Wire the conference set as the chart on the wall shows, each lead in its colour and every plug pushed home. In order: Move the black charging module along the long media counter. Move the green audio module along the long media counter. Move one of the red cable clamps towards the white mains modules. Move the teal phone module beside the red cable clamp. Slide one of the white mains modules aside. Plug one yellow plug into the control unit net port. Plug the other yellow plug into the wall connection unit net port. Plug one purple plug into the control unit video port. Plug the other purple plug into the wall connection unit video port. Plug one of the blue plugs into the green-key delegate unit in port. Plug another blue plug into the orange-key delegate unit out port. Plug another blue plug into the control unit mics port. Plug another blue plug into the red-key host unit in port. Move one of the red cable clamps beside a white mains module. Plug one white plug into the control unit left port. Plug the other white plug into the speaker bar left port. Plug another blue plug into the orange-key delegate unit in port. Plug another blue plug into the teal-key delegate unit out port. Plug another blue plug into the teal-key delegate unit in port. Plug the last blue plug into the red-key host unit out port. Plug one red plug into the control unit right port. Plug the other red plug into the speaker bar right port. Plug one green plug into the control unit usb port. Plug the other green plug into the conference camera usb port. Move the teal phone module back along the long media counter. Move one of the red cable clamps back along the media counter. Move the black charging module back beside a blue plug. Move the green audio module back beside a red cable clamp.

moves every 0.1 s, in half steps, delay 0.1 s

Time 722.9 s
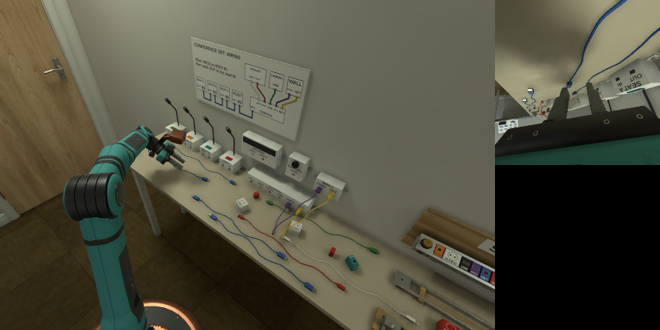C541 R433703484572569494509499600033

R620502455498552499500
R608504466498544499500
R581510478498532499500
R551512485498522499500
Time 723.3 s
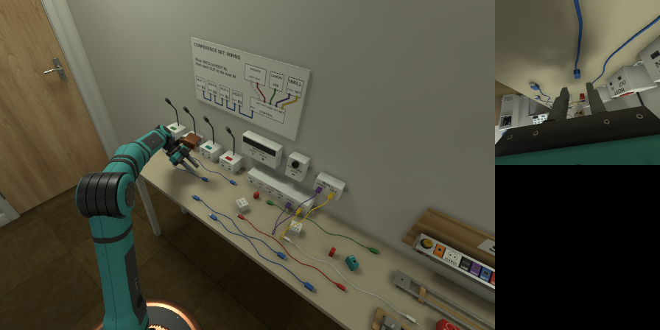C541 R451703477568569475534500594033

R528512492
R514508496
R508504496
hold
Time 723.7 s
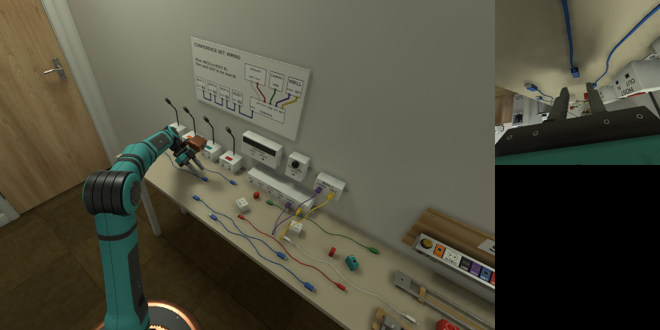C541 R456706476566568470541500591033

hold
hold
R503498497
R509508492500502500500
R518518489501504498500
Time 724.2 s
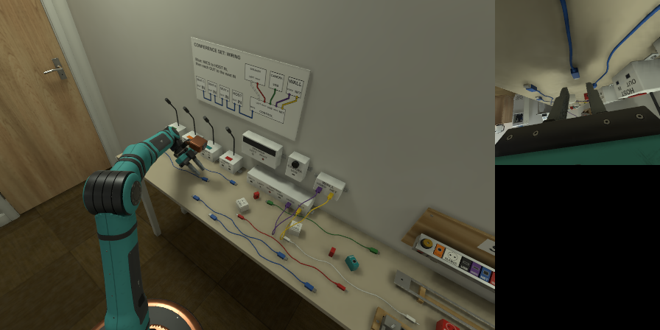C541 R456706476566568470541500591033

R524534485501506498500
R526544483
R521544486500504500500
R513536492
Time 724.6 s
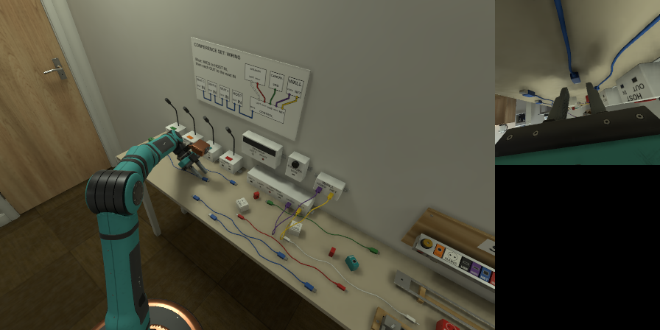C541 R460711474566568468543500590033

R506522496
R501514496
hold
hold
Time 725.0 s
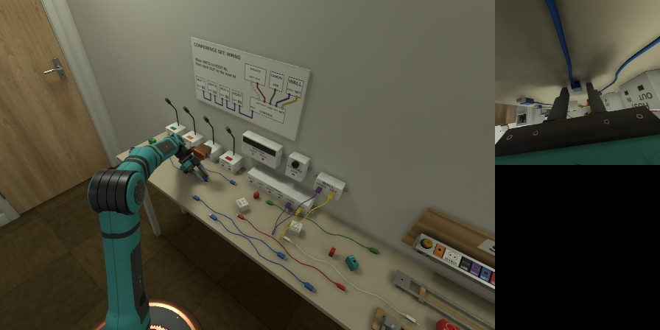C541 R461715474566568468544500590033

R501498498
R501498498500500500467
hold
hold
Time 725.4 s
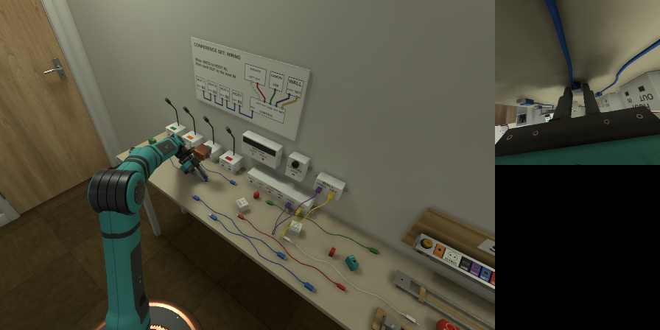C541 R461716474566568468544500590015

hold
R501494498
R498480499
R497460501502498501500
R488432511502490501500
R476408522500482500500
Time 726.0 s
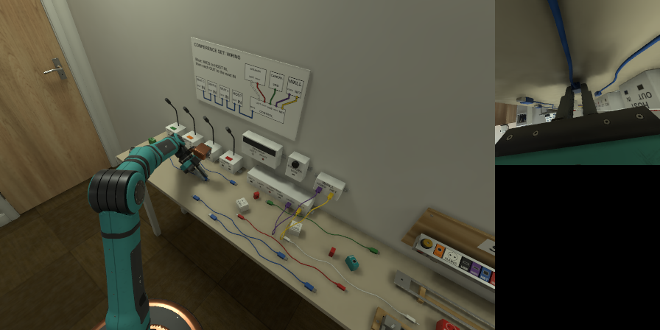C541 R461714474566568468544500590015

R462388538500472500500
R449378553500462500500
R440374563501456498500
R436376568503452499500
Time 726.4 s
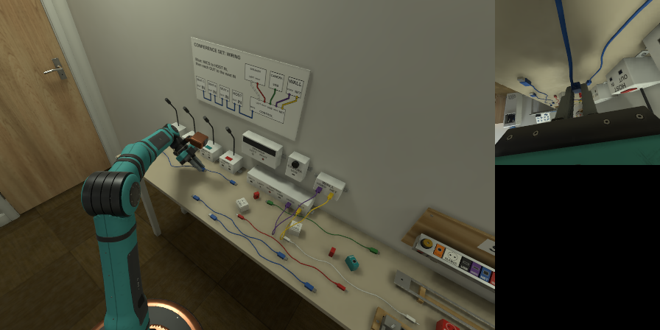C541 R456700479569568476533500594015

R433388571503450499500
R430406572502448501500
R430434572500448500500
R430462572500446500500
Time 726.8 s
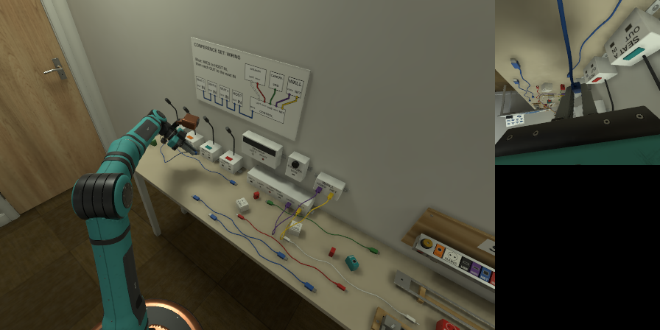C541 R446682490573568494508500600015

R430492572503446499500
R431518570502446501500
R429540570502446501500
R428556567502446501500
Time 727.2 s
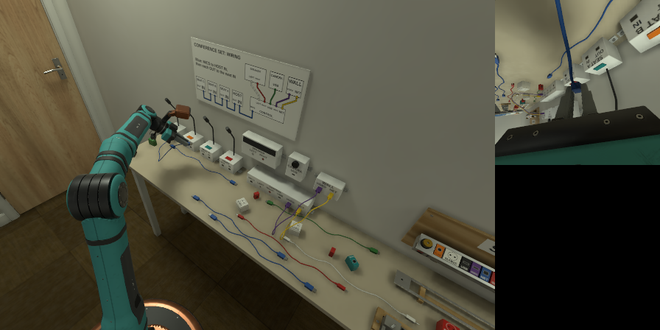C541 R436679501572568514481501598015

R430568568502446501500
R428572567502446501500
R428574567502446501500
R428576567502446501500
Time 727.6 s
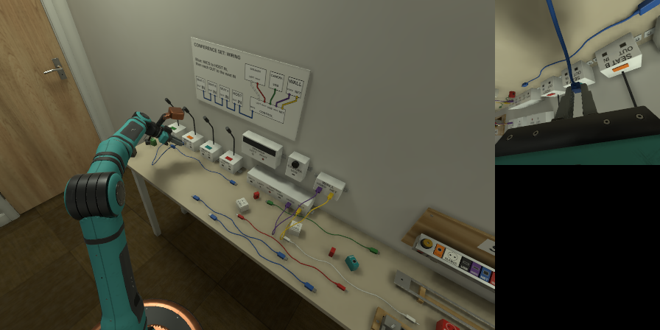C541 R425688512566568533454501589015

R430578568501446503500
R434578569501446503500
R452576571501454503500
R473572569502464501500
